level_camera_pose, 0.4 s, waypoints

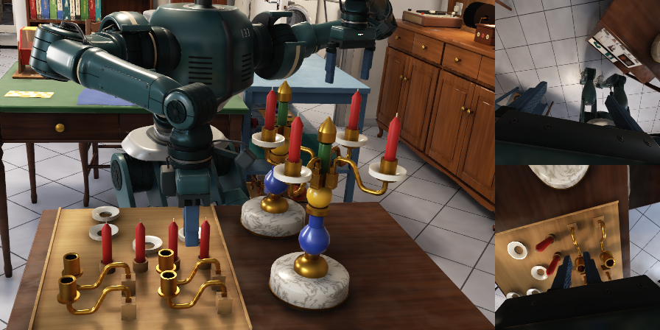R -62 433 803, 3 100 1, 18 1 -98, 23. L 268 290 1399, 0 100 0, -82 0 -57, 110. Base. Camera 543, 2 36 93, 100 -7 0
R485608451503600501518501402023 L567573600500600500418500443110 B500500500

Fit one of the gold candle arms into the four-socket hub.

R493623452
